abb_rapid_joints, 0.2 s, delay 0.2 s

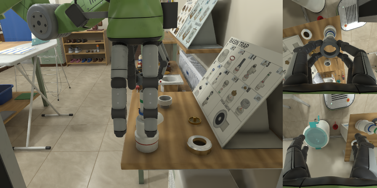R joints -2 -52 88 81 108 162 28, 364 -187 264, 0 0 -100, 14 99 0, 126, tips 18 -74 147, 18 74 147, -18 74 147, -18 -74 147. L joints -25 -25 64 79 108 162 114, 399 47 222, 0 0 -100, -94 33 0, 34, tips 19 24 146, 18 -26 146, -18 -24 146, -18 26 146. Torso joints 838. Base. Camera 348 -464 394, 6 91 -40, 100 -8 -3
T_ROB_R: MoveAbsJ [-2.3,-52.2,88.4,81.4,107.7,161.8,27.8], vmax, fine, tool0;
T_ROB_R: g_MoveTo 126.1;
T_ROB_R: Set_thumb [18.4,-73.8,146.7];
T_ROB_R: Set_index [18.4,73.7,146.7];
T_ROB_R: Set_middle [-18.4,73.7,146.7];
T_ROB_R: Set_ring [-18.4,-73.6,146.7];
T_ROB_L: MoveAbsJ [-25.4,-24.6,63.7,78.7,107.7,161.8,113.9], vmax, fine, tool0;
T_ROB_L: g_MoveTo 34.1;
T_ROB_L: Set_thumb [19.0,24.4,145.9];
T_ROB_L: Set_index [18.4,-25.6,145.9];
T_ROB_L: Set_middle [-18.4,-24.3,145.9];
T_ROB_L: Set_ring [-18.4,25.5,146.1];
Set_torso [838.2];
Set_base [0.0,0.0,0.0];

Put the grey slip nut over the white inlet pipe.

T_ROB_L: MoveAbsJ [-26.7,-23.3,60.5,79.9,108.2,160.7,116.0], vmax, fine, tool0;
T_ROB_L: g_MoveTo 19.1;
T_ROB_L: Set_thumb [18.0,7.7,140.0];
T_ROB_L: Set_index [19.4,0.4,136.9];
T_ROB_L: Set_middle [-17.4,-0.2,136.9];
T_ROB_L: Set_ring [-17.4,-1.4,136.1];
Set_base [0.1,-0.1,0.0];
